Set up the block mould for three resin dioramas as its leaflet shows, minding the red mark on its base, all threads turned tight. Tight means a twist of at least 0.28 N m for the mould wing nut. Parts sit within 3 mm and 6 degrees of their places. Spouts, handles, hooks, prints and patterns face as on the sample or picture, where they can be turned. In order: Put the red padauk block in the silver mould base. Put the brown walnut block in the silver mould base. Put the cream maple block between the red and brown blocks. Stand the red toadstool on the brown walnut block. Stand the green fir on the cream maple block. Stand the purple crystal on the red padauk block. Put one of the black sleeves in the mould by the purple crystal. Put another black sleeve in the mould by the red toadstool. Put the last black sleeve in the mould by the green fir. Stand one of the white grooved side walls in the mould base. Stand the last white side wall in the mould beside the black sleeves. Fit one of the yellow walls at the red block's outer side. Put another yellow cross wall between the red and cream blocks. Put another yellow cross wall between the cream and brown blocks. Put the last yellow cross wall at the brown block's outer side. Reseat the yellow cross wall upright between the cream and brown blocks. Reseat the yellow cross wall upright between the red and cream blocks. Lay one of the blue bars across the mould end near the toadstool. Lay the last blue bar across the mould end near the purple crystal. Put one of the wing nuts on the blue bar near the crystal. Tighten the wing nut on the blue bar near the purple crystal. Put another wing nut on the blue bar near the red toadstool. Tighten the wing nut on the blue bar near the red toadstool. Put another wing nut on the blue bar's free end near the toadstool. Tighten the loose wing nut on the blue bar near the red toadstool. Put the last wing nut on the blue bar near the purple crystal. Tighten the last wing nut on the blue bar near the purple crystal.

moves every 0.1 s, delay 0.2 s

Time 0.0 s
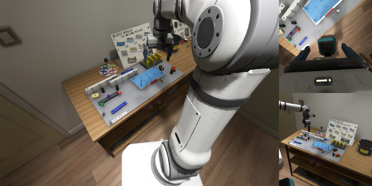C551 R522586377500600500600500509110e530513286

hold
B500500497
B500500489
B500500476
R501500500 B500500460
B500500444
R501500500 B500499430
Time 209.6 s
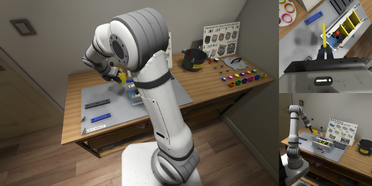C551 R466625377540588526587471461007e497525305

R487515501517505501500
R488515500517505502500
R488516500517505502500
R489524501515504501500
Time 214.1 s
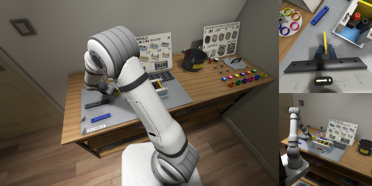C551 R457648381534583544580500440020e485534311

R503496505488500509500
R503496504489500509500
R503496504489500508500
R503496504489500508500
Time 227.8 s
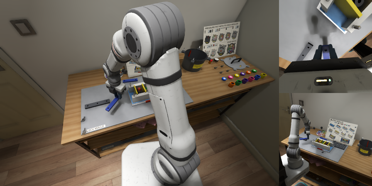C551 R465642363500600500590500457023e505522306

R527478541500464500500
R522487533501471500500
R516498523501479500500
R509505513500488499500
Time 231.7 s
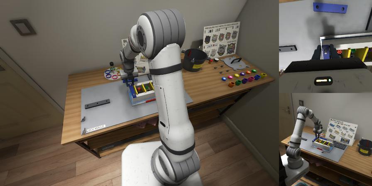C551 R482643387500600500595500530030e511528319

R500492500
R499483502500497500500
R494479510500485500500
R489484520500472500506
R484499528500461500500
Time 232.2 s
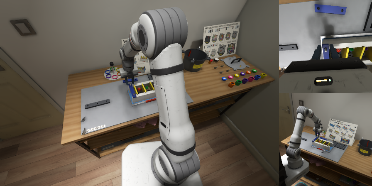C551 R482638388500600500594500534030e511527318

R483515531500456500500
R482524533500453500500
R481525533500453500500
R482525532500454501500
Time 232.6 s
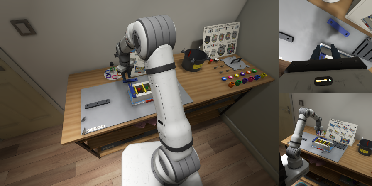C551 R474641401500600500554500584036e506536328

R483525530501456501500
R487525524501465501500
R491522516501477500500
R496516508500488500500
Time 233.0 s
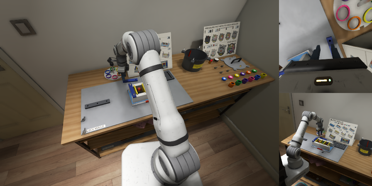C551 R467652414500600500496500600036e501549339

R499510503500495500500
R500505501
R500503500
hold
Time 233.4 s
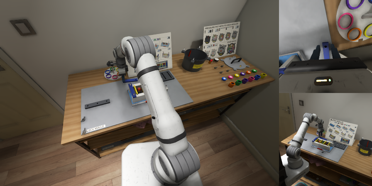C551 R466657416500600500484500599036e499553342

hold
hold
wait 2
R500505499
R500510499
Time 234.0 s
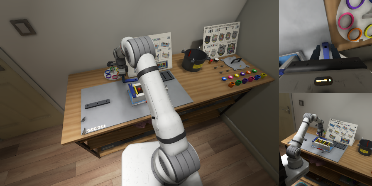C551 R466657416500600500485500599036e499553342

R500513499
R500512500
R500507500
hold
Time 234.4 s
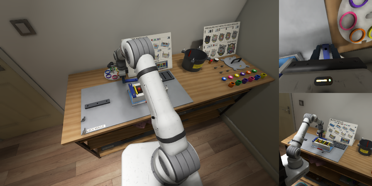C551 R466662416500600500485500599036e499555344

hold
R500500500500500500478
hold
hold
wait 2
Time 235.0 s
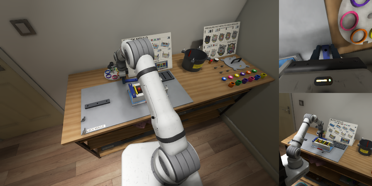C551 R466663416500600500485500599031e499556344

hold
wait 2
R502492499500501500500
R505483499500503500500
R514471498501508500500
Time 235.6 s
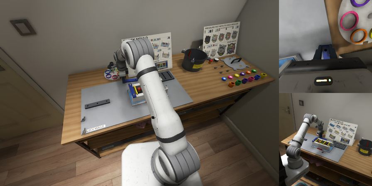C551 R466663416500600500485500599023e499555344

R524463496500514500500
R533460494500519500500
R538461494500522500500
R541466493500523499500
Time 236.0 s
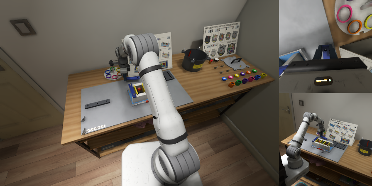C551 R472652415500600500496500600023e503549340

R544471493499525499500
R547481493499527499500
R549489492500528500500
R550492491500528500500
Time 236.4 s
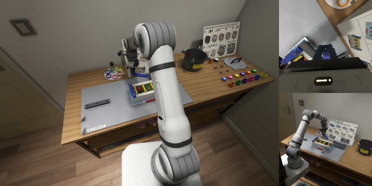C551 R491637412500600500534500594023e515536332

R550490492500529499500
R550489492499529499500
R550489492499528499500
R549490492500528499500
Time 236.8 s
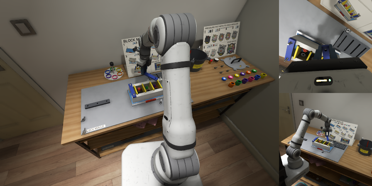C551 R512633408500600500570500571023e525531326

R545492493500526499500
R535499494500520500500
R524505496500514500500
R513508498500508500500
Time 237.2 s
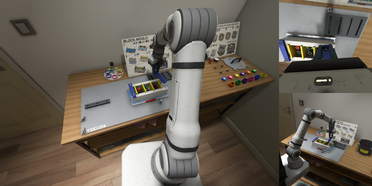C551 R530630405500600500590500543023e531528323

R505507499
R501505500
R500502500
R500501500
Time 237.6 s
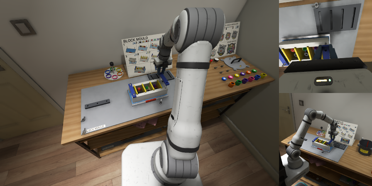C551 R537633404500600500595500530023e534528324

R500500499
hold
hold
hold
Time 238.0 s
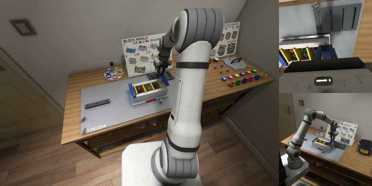C551 R537634404500600500595500530023e534528324

R500501500
R500503500
R500505499
R500505499
R500505499
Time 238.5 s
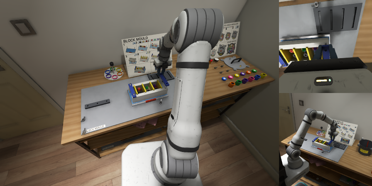C551 R537634404500600500595500530023e534529324

R500505500
R500505500
R500505500
R500504500
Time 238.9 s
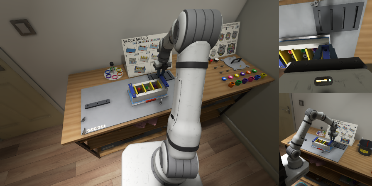C551 R537637404500600501595500530023e534529325

R500504500
R500504499
R500505499
R500505500
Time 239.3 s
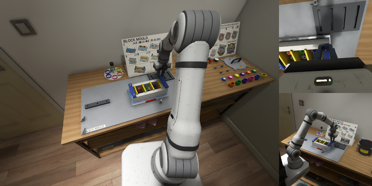C551 R537639404500600500595500530023e534530326

R500505500
R500505499
R500504499
R500504500
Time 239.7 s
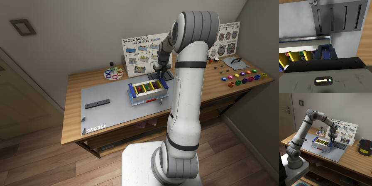C551 R537642404500600501595500530023e535531327

R500503500
hold
R500500499
hold
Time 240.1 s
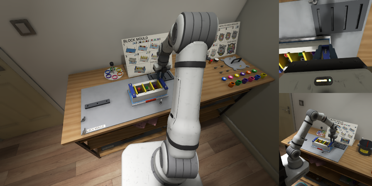C551 R537643404500600500595500530023e535531328

R501500500500500499510
R501500500500500499507
R500500499
hold
hold
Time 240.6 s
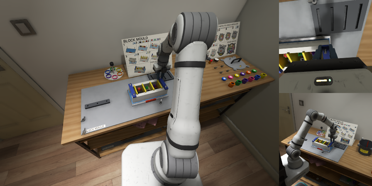C551 R537643404500600500595499530028e534531328

hold
R500492500
R500483499500501500500
R500471493500503501500
R500465484500507501500
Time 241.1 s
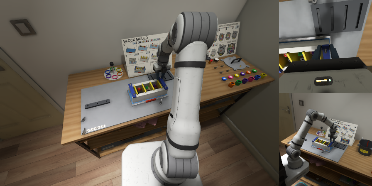C551 R537641404501600500595499530030e534530326

R500474471500512500500
R499489460500516500500
R499500455500518500500
R500503454499519500500
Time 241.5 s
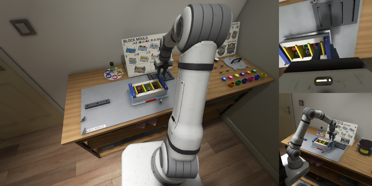C551 R537630395500600501598500518030e534522314

R500505454499519500500
R500507455499519500500
R500515457500517500500
R500525462500515500500
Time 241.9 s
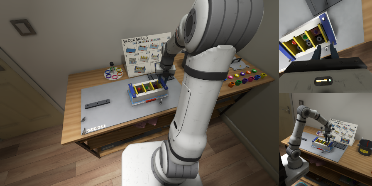C551 R536632376500600501600500490030e533516300

R499536476499510500500
R500541489
R500537497499501500500
R500526499
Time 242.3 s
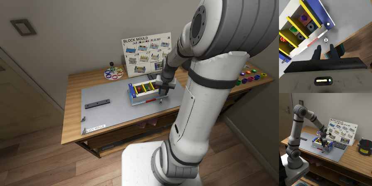C551 R536644363500600500596500472030e534517302

R500515500
R500509500
R500505500
R500503500
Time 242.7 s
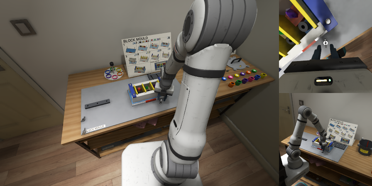C551 R536653363500600500596500472030e534520308

hold
hold
hold
hold
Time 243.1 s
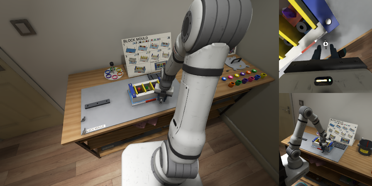C551 R536655363500600500596500472030e534520310

hold
R500507500
R501514501501499500500
R501518500
R501517500500499500500
R500510500
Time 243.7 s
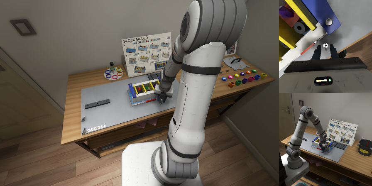C551 R536660363500600500596500473030e534522314

R500504500
hold
R500500500500500500481
hold
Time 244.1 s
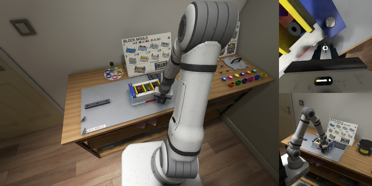C551 R536663363500600500596500473030e535524316

hold
hold
hold
hold
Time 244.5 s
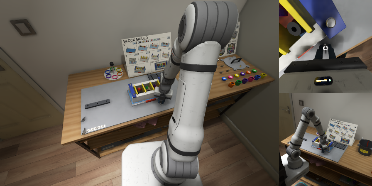C551 R536663363500600500596500473017e535524316

R500492500
R500483500
R500470500
R500461500500497500500
R501458503500486500500
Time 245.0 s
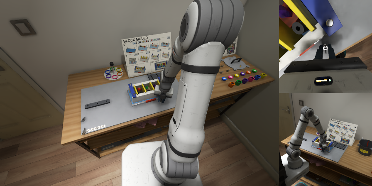C551 R536658363500600500596500473017e534522314

R502462505500473500500
R504473508500464500500
R504484509500458500500
R504490509500456500500
